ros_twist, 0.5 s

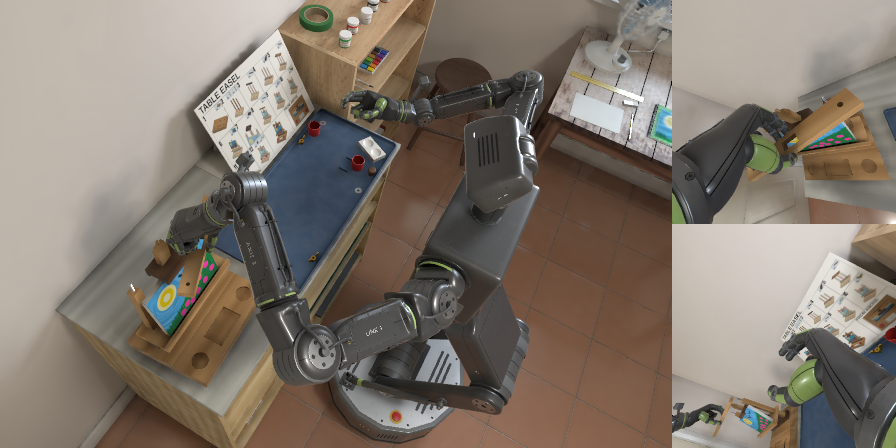R 444 -229 291, 26 94 23, 97 -25 -6, 51, tips 15 14 124, 23 79 125, 6 79 125, -10 40 66, -21 39 60. L 493 369 376, -7 10 -99, -92 -40 3, 27, tips 16 -28 126, 23 -70 125, 3 -70 126, -10 -40 66, -21 -39 59. Base. Camera 80 718 1276, 19 -51 -84, -87 -49 10

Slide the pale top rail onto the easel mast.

right_twist: {linear: {x: 0.002, y: 0.001, z: -0.001}, angular: {x: 0.00, y: 0.00, z: 0.00}}
right_gripper: {position: 0.051}
right_thumb: {thumb_x: 0.000, thumb_y: 0.000, thumb_z: 0.000}
right_index: {index_x: 0.000, index_y: 0.000, index_z: 0.000}
right_middle: {middle_x: 0.000, middle_y: 0.000, middle_z: 0.000}
right_ring: {ring_x: 0.000, ring_y: 0.000, ring_z: 0.000}
right_little: {little_x: 0.000, little_y: 0.000, little_z: 0.000}
left_twist: {linear: {x: 0.107, y: 0.058, z: 0.056}, angular: {x: -0.01, y: 0.00, z: -0.49}}
left_gripper: {position: 0.012}
left_thumb: {thumb_x: 0.000, thumb_y: 0.000, thumb_z: 0.000}
left_index: {index_x: 0.000, index_y: 0.000, index_z: 0.000}
left_middle: {middle_x: 0.000, middle_y: 0.000, middle_z: 0.000}
left_ring: {ring_x: 0.000, ring_y: 0.000, ring_z: 0.000}
left_little: {little_x: 0.000, little_y: 0.000, little_z: 0.000}
cmd_vel: {linear: {x: 0.000, y: 0.000}, angular: {z: 0.000}}
